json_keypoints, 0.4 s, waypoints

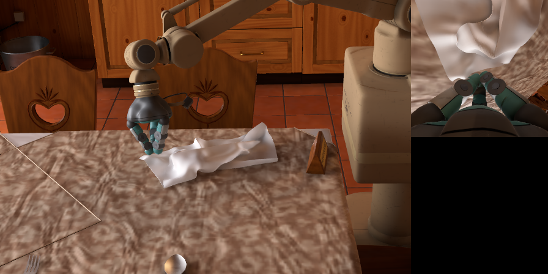R 682 436 822, -10 36 -93, 10 93 35, 0, tips 0 -6 117, 10 6 120, -9 5 120. Camera 424 1849 1603, 8 -88 -47, -100 -7 -5
{"arm": {"points": [693.4, 392.1, 932.8, 680.7, 426.6, 818.2, 682.8, 445.1, 825.3], "thumb": [0.0, -5.7, 116.9], "index": [9.7, 5.6, 120.0], "middle": [-9.5, 5.5, 119.9]}}

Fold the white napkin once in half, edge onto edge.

{"arm": {"points": [685.9, 399.0, 947.5, 674.1, 423.9, 829.9, 675.1, 449.0, 838.1], "thumb": [0.0, -15.5, 119.5], "index": [11.7, 7.1, 121.1], "middle": [-12.8, 7.4, 121.3]}}
